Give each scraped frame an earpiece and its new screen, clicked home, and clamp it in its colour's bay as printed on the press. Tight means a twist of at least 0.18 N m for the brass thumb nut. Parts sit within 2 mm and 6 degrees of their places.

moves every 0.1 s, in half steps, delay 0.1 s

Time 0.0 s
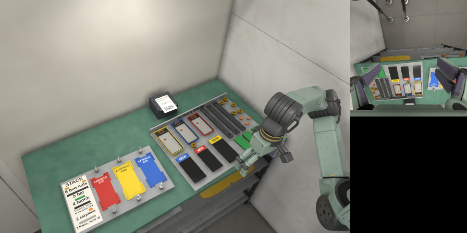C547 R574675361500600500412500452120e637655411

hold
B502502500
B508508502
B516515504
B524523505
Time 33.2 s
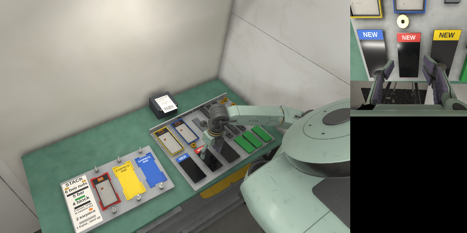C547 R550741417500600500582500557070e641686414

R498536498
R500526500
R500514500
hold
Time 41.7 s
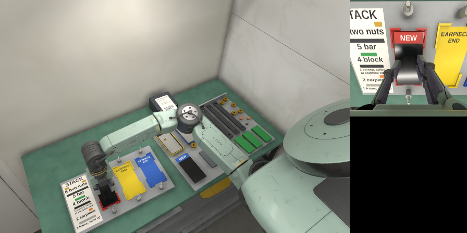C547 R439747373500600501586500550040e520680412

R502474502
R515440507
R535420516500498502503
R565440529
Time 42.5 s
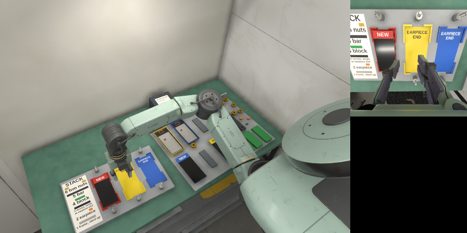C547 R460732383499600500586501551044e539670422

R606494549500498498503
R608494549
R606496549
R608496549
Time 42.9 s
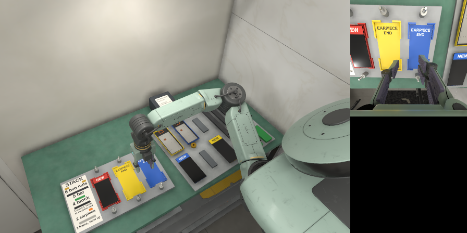C547 R481731393499600500585500552047e561668430

R606496549498498498503e618512514
R606496549e620516506
R604498548e620516496
R606498549e622516487
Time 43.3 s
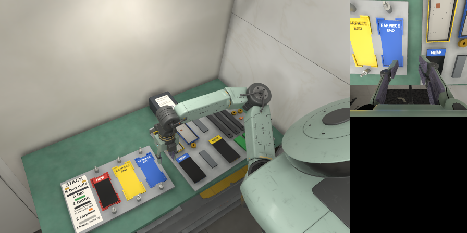C547 R504730403499600500585501553050e586670433

R604498548500498498500e619520480
R606498549e619524472
R606500549500498498503
R606502549
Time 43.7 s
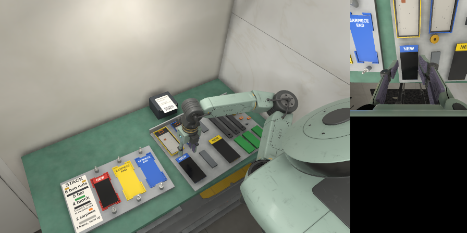C547 R526730413499600500584501554050e612674428

R606502549
R604502548
R606502549
R605502550500498498500
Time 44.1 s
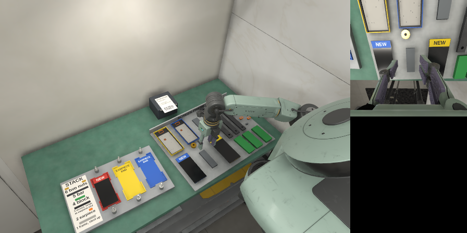C547 R548730423500600500584500554053e635680417

R605504550e577504421
R608504549e568496419
R606504549
R606506549500498500500e549502427
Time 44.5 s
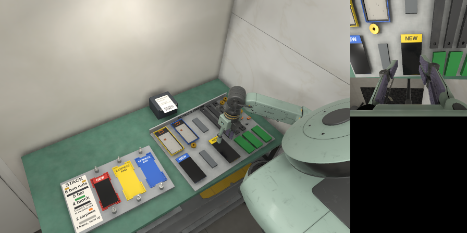C547 R570730433500600500583500555053e652683401

R606508549e539488429
R608506549
R606506549
R602506550502498498500
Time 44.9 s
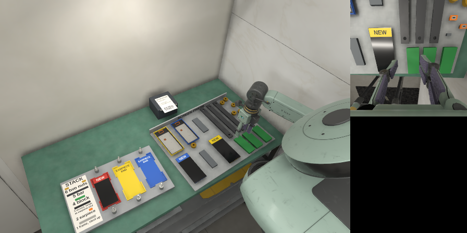C547 R593732443499600499583501556053e661684387

R604506548
R602504548
R597506544
R569516532500498498500
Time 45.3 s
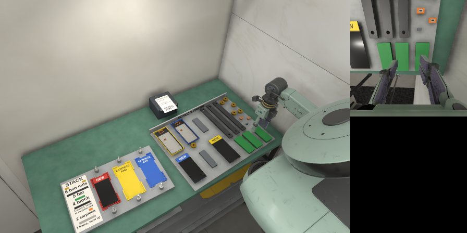C547 R614733453499600500582501557053e664687379

R543524520
R514518509
hold
hold
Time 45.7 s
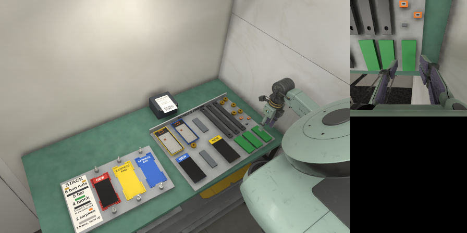C547 R622736457500600500582501557053e665690378

hold
hold
R500500500
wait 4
R500520500
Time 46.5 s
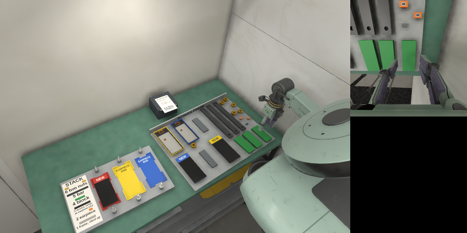C547 R622736457500600500582500557053e665690378

R500540500
R500550500
R502544500
R500538500
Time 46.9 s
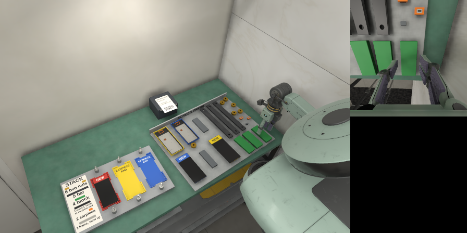C547 R622744457500600500582500557053e666693378

R500528500
R500516500
hold
hold
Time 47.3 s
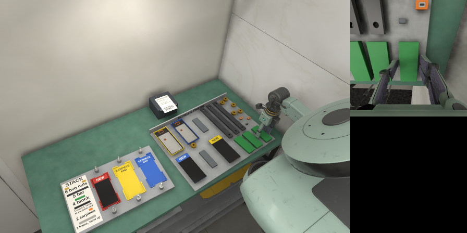C547 R622749457500600500582500557053e666696378

hold
R500500500500500500489
hold
hold
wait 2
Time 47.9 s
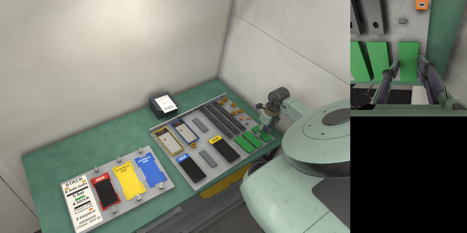C547 R622749457500600500582500557044e666696378

hold
R500476500
R496450499
R479430491
R461426481
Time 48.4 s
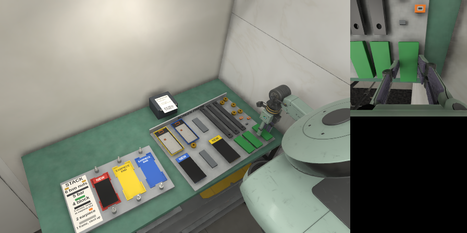C547 R622744457500600500582500557044e666693378

R435444471500502500500
R414468462
R403488456
R401494455
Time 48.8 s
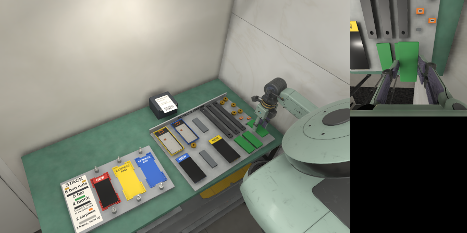C547 R609733451500600500583500556044e664686380

R399494455e481490539
R398494452498502502500
R401496455
R398494454
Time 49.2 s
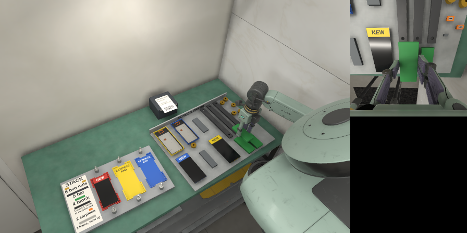C547 R589731441500600500583499556044e660683387

R398494454
R400496453500502500500
R399496455
R398496454
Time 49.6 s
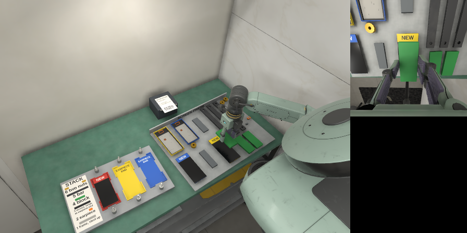C547 R567730432501600500583499555044e651677399

R399496455
R398498454500502502500
R401498455e416482561
R399498455e406510571
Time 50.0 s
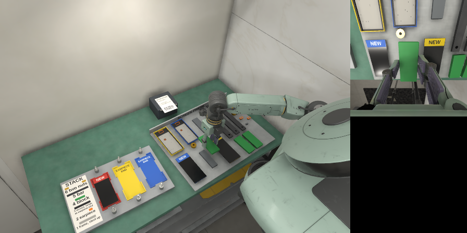C547 R546730422501600500584499554044e636670413

R401500457e397512565
R398500454500502502500
R398500452e387500546
R399500455e384518543
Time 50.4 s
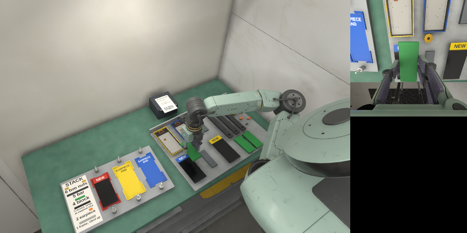C547 R525730412501600500584499554044e614669426

R398504454e382512533
R398504454500502502500
R401502455
R399502455
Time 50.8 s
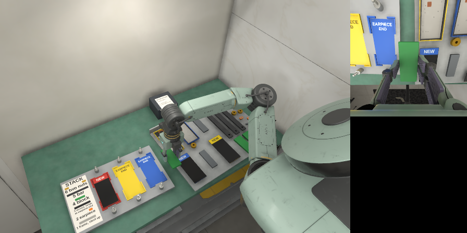C547 R504730403501600500585499553044e589670432

R401504455
R399504455e385520492
R399504455500502502500e385540491
R401506457e392530480
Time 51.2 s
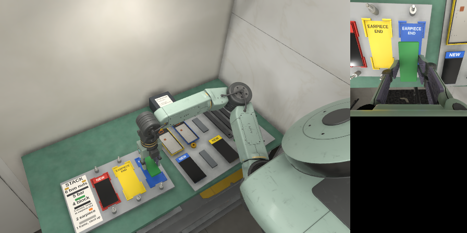C547 R482731393501600500585500553044e564670431

R399506455
R399504455
R399506455
R399506457500502502500
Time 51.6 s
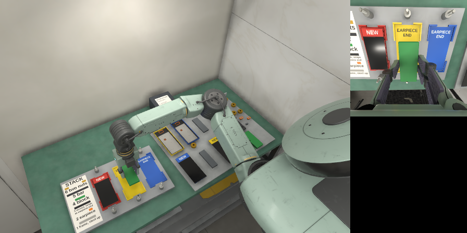C547 R461732383501600500586500552044e541674425

R406514460
R420524465
R448536478502500502500
R475542492
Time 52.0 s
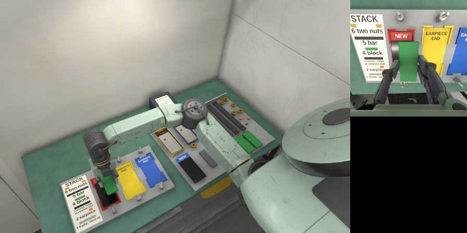C547 R442735374501600499586500551044e523677414

R495528503
hold
hold
hold
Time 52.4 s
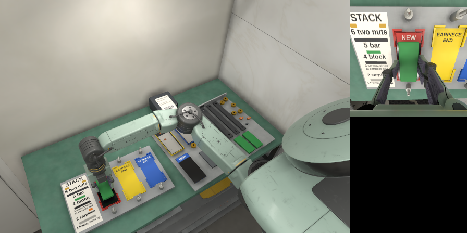C547 R439741373500600500586500551044e520680412

hold
hold
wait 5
R500512500
R500522500
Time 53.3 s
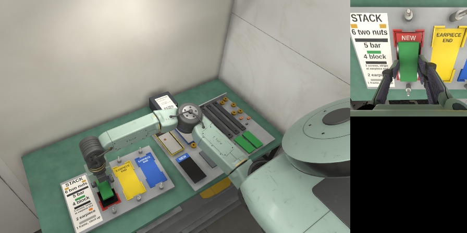C547 R439741373500600500586500551044e521680412

R500524500
R500518500
R500510500
hold
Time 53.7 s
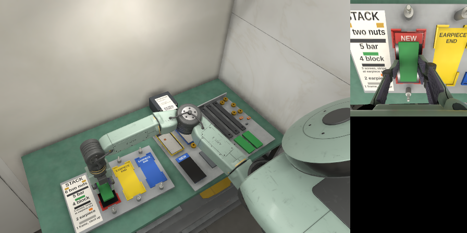C547 R439745374500600500586500551044e520682413

hold
hold
R500500500500500500508
hold
hold
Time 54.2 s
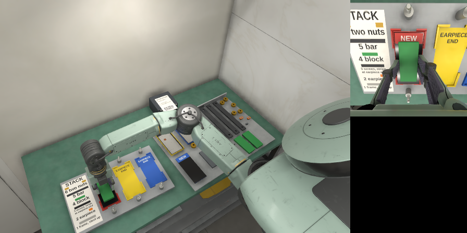C547 R439746374500600500586500551045e520682413

hold
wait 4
R500502498
hold
hold
